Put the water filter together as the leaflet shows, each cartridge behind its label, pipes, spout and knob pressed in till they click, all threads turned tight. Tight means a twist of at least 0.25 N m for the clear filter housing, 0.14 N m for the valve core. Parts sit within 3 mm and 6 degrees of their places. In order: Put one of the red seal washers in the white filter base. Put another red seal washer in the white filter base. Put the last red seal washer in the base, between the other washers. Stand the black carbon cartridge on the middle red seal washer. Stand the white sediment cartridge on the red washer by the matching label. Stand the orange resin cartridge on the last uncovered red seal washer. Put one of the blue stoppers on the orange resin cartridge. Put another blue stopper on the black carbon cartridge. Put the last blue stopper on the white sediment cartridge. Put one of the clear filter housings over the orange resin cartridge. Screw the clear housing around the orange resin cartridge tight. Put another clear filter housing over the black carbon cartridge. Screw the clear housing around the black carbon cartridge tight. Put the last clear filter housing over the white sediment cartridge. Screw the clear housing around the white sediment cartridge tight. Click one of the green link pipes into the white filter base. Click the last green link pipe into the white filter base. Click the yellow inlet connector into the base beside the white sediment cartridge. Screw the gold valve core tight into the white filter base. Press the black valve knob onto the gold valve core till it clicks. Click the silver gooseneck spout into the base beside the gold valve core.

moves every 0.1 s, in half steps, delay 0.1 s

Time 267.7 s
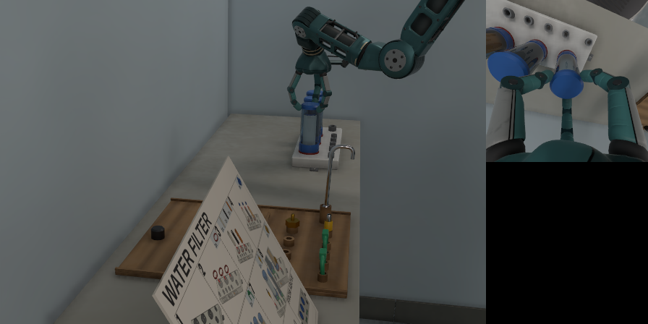C517 R548590675499600500452500412050t500467652i528516652m471517652e593547623

R500498500501526498500t500499500i501500500m499500500
R500500500500488500500m499501500
R500500500499458502500t500498500i501501500m499501500
R500500500499430502500t500498500m499501500
R500500500500412500500
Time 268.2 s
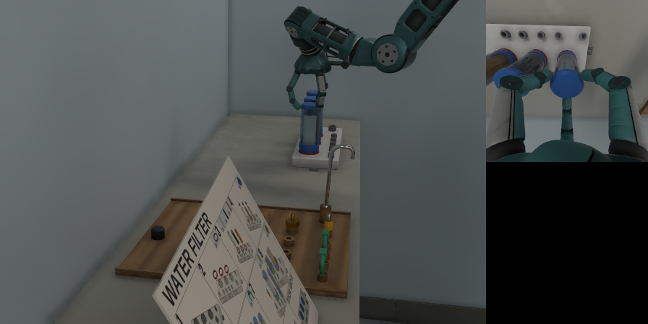C517 R548589675500600500440500420054t500465652i530517652m469518652e591546624

R500500500500406500500
R500500500500406500500i501501500
R502500501502404501500i502501500
R502500501502410501500t500502500i498499500m502499500
R502500501502438501500t500504500i497498500m504498500
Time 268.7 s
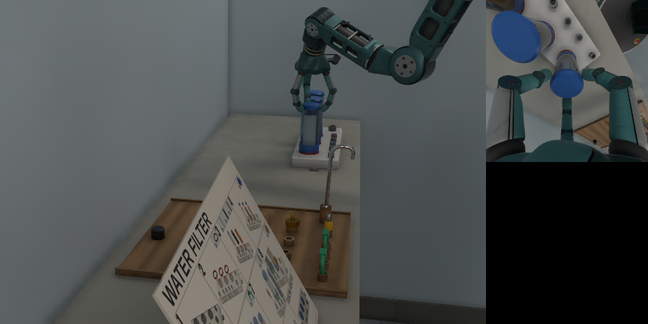C517 R548589675501600500521500402057t500463652i531518652m468519652e601552620

R500500500500474500500t500500501i499499500m501500500
R500502500500512500500t500503499i494497498m506497498
R500502500500542500500t500509497i488493496m513493496
R500500500500570500500t500514495i482490493m518490493
R500500500500588500500t500512496
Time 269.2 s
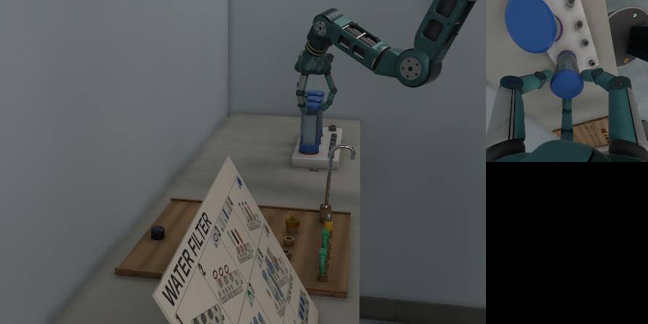C517 R548590675500600500534500406051t500466652i529517652m470517652e603552619

R500500500500594500500i484491494
R500500500500596500500
R500498500500596500500
R500498500500590500500t500509498i488493496m513493496
R500498500500562500500t500503499i496498499m504497499
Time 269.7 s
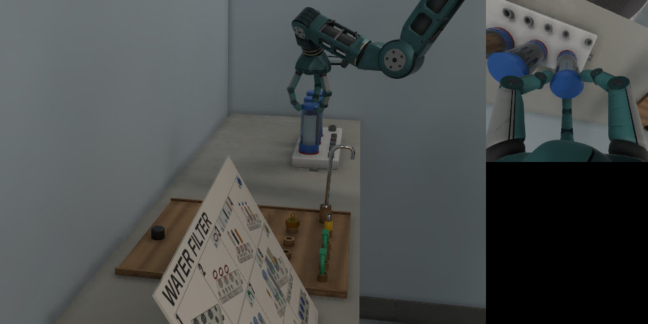C517 R548590675500600500452500412050t500467651i528516652m471517652e593547623

R500498500500526500500t500499500i501500500m499500500
R500498500500488500500t500499500
R500500500500458500500t500498500i501501500m499501500
R500500500500430500500
R500500500500412500500
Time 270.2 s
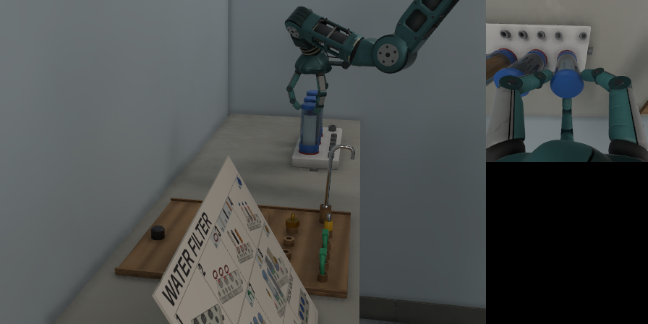C517 R548590675500600500440500420054t500465652i530517652m469518652e591546624

R500500500500406500500
R500500500500406500500
R502500501500404500500
R502500501502410501500t500501501i498499501m502499501
R502500501502438501500t500503501m503498501
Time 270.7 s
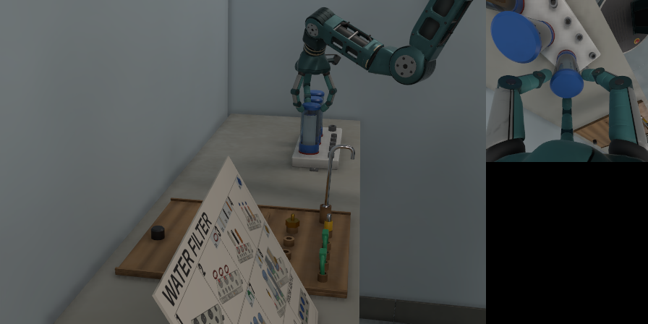C517 R548590675501600499521499402055t500464652i531518652m469518652e601552620

Rt500499500i499500500m501500500
R500502500500512500500t500504498i493496497m507496497
R500502500500542500500t500510496i486492494m514492494
R500500500500568500500t500513496i483490493m518490493
R500500500500588500500
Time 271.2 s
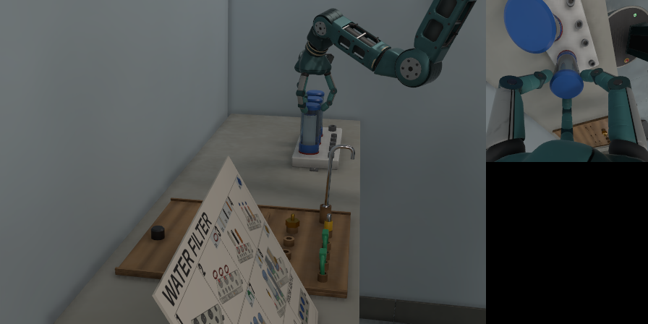C517 R548590675500600500534500406051t500466651i529517652m470517652e603552619

R500500500500596500500
R500498500500596500500
R499498502500594500500
R499498502500590500500t500509498i488493496m513493496
R499498502500562500500t500503499i496498499m504497499
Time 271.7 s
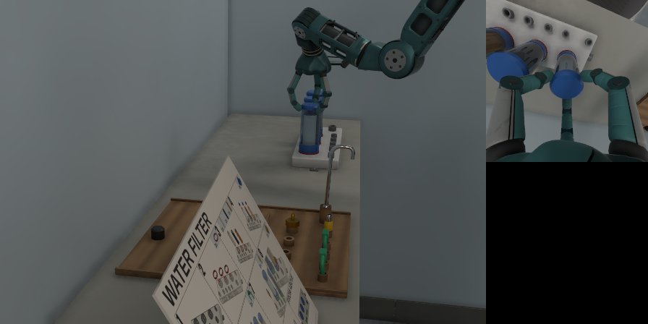C517 R548590675500600500452500412050t500466651i528516651m471517652e593547623

R499498502498526499500t500499500i501500500m499500500
R500498500498490499500t500499500
R500500500500460500500t500498500i501500500m499501500
R500500500500430500500
R500500500500412500500
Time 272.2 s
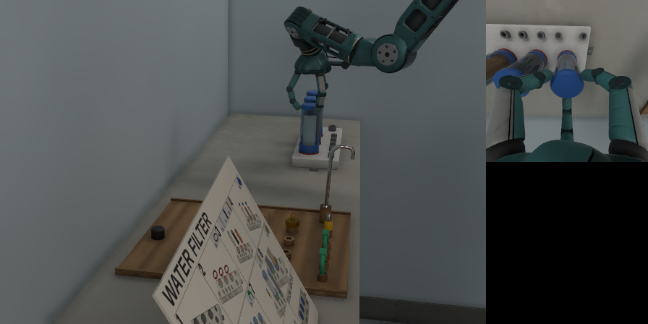C517 R548590675500600500440500420054t500465652i530518652m469518652e591546624

R501500498500406500500
R503500500499406502500t500501500
R502500501499404502500
R500500500502410501500t500501501i498499500m502499500
R500500500502438501500t500499501i500500501m500500501
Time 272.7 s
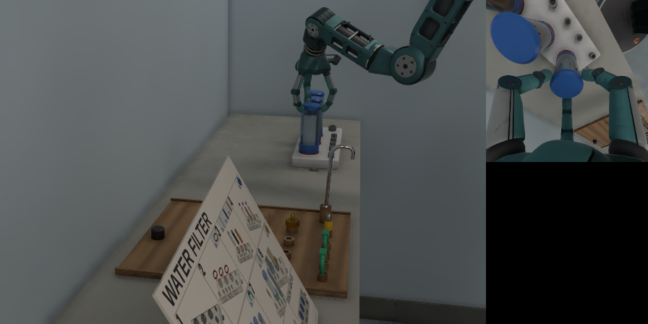C517 R548590675501600499521499402055t500464652i531518652m469518652e601552620

R500500500502474501500t500504499i493496498m507496498
R500500500500512500500t500510497i486492495m514492495
R500500500500542500500t500513496i482490493m518490493
R500500500500570500500
R500500500500588500500
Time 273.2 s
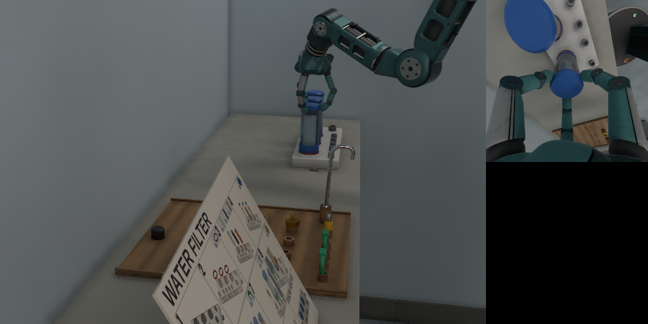C517 R548590675500600500534500406050t500466652i529516652m471517652e603552619

R500500500500596500500
R500500500500600500500m515491494
R499500502500600500500i485492494
R500500503500594497500
R500498503500562497500
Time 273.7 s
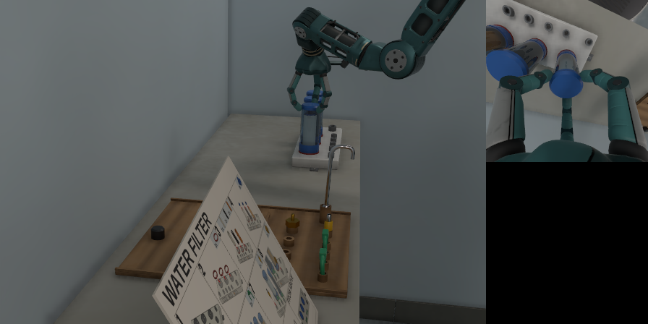C517 R548590674499600500454500411049t500465652i527516651m472516651e593547623

R500498503
hold
hold
Rt500506499i492495498m507495498
Rt500500499i500500501m501500500
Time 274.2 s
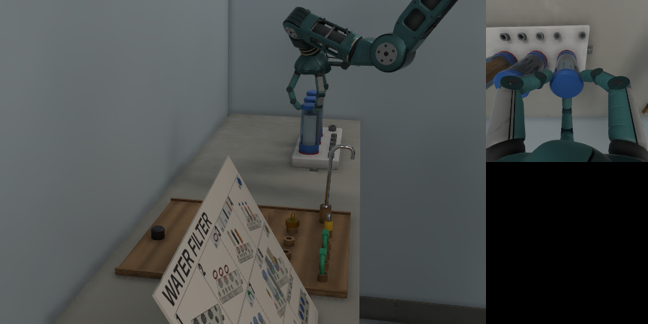C517 R548590675500600500433500426050t500466652i529516652m472516651e589545625

Rt500499500i501500500m499500500
Rt500498500i501501500m499501500
Rt500498500i501501499m499501499
Rt500498500i502501499
Rm499500500
hold
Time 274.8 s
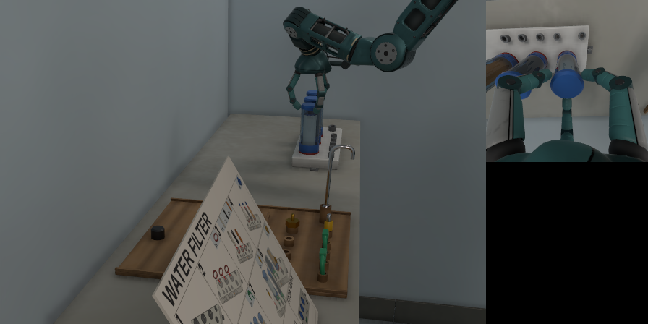C517 R548590675501600500432500427057t500463652i532518651m469518651e589545625

hold
Rm499501500
Rt500499501i501501501
Rm498501501
Rt500499500
R500494500
R500480500i501500500
R498468490502494501500
R495462475503482503500
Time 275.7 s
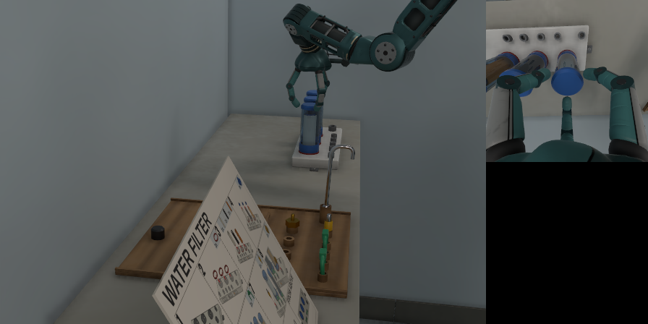C517 R548587675500600500432500427061t500461652i534519652m466520653e589544626

R493466452503466503500t500505500i495497500m505497500
R489476429506452502500t500511500i491495500m509495500
R485486405506442502500t500503500i496497499m505497499
R485494386506438502500t500500501i499500500m501499500
R486496379504442501500t500503500i497498500m503498500
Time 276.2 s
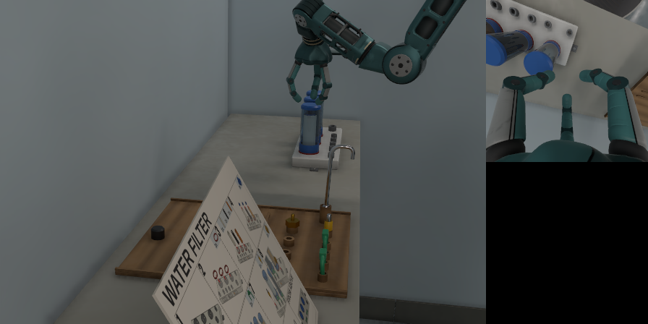C517 R545580657497600504466503406047t500468652i528516652m473516652e594550615

R487496375503448500500t500506499i494497499m506496499
R488496373500452500500t500502500i499500500m501499500
R489498372498454499500t500501500i499499500m502499500
R488496370498456499500t500506498i493496498m507496497
R488492370498456499500t500501500i499500500m500500501
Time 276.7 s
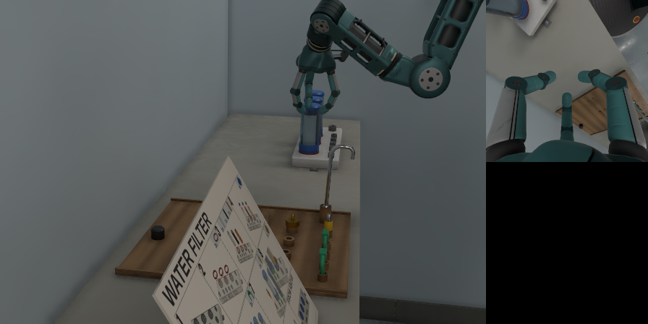C517 R541579623495600505512506401041t500471652i525515652m476514652e603555601

R491490370498454499500t500503499i497498499m504498499
R491490370500454497500t500497501i503502501m496502501
R491488370500454497500t500498501
R491488370500454497500i502501501m497502501
R493490370500456497500
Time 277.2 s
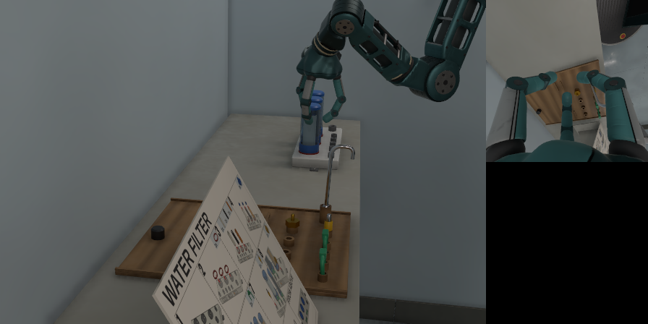C517 R539576588495600504552506415039t500472652i524514652m476514652e604555591

R496492370500458497500
R498502371498458496500
R499516372498458496500
R503534378498458496500
R505552384498458499500
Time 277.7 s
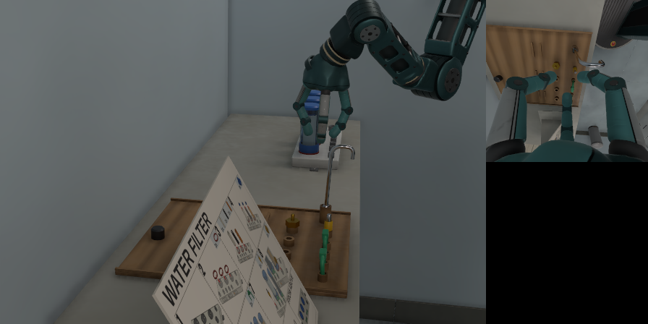C517 R539577554497600504582505442040t500472652i524514652m475514652e601552579

R504570394497460500500
R505584406497462500500
R505592421496466502500
R504594439496472502500
R503584459499480502500
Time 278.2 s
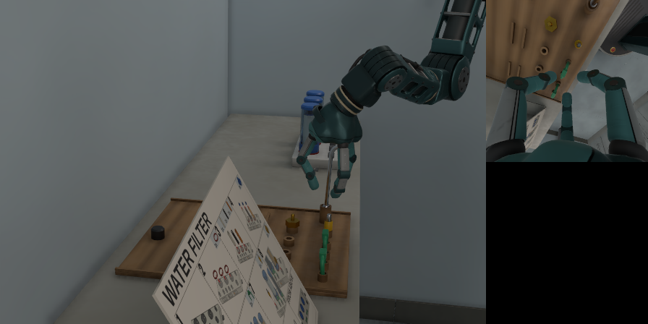C517 R540598529496600502596504474040t500472652i524514652m475514652e603550572

R501566480499490502500
R498544493
R498524499
R499510502
hold
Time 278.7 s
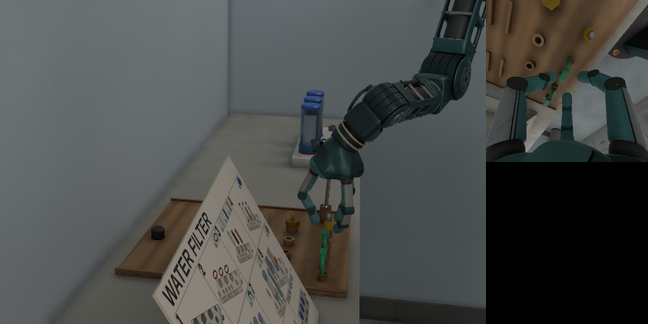C517 R541611524495600501598505481040t500472652i524514652m475514652e603549570

hold
R500500500
hold
R500506500
R499516502
R500524503
